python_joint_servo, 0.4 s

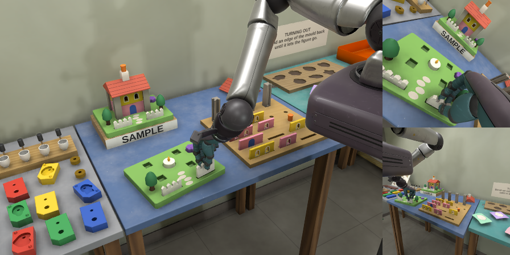R joints 11 89 47 116 36 -74 -45, 419 185 42, 0 0 -100, 99 -14 0, 3, tips 15 37 125, 24 55 126, 6 56 125, -10 41 59, -22 40 54. Torso joints 860. Base. Camera -181 748 671, 64 -56 -52, -67 -74 -4
arm.servo_j([0.201, 1.546, 0.814, 2.028, 0.620, -1.298, -0.778])
arm.gripper.move(0.003)
arm.move_thumb(0.015, 0.037, 0.125)
arm.move_index(0.024, 0.055, 0.126)
arm.move_middle(0.006, 0.056, 0.125)
arm.move_ring(-0.010, 0.041, 0.059)
arm.move_little(-0.022, 0.040, 0.054)
torso.move(0.860)
base.move(0.000, 0.000, 0.000)

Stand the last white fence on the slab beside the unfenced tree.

arm.servo_j([0.193, 1.568, 0.795, 2.008, 0.599, -1.290, -0.768])
arm.gripper.move(0.000)
arm.move_thumb(0.016, 0.046, 0.122)
arm.move_index(0.023, 0.049, 0.124)
arm.move_middle(0.006, 0.054, 0.124)
arm.move_ring(-0.010, 0.042, 0.059)
arm.move_little(-0.021, 0.040, 0.054)
